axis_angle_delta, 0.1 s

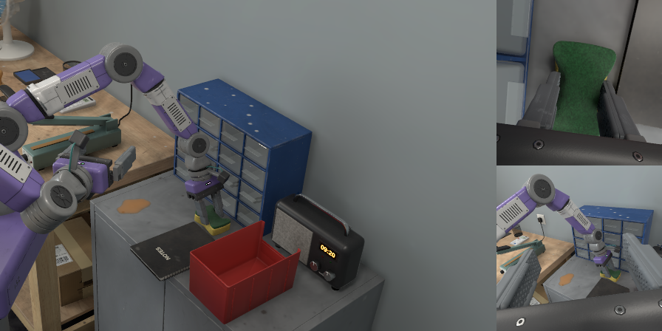R 336 -67 1359, 19 98 -7, 98 -19 8, 94. L 537 336 930, 31 -18 -93, -73 -68 -11, 43. Camera 596 -1124 2013, 1 85 -53, 99 4 10

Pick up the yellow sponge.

right position: 0.1 0.0 0.0
left position: 0.0 0.0 -0.3; rotation: 0.07 0.92 0.38 0.2; gripper: 4.2
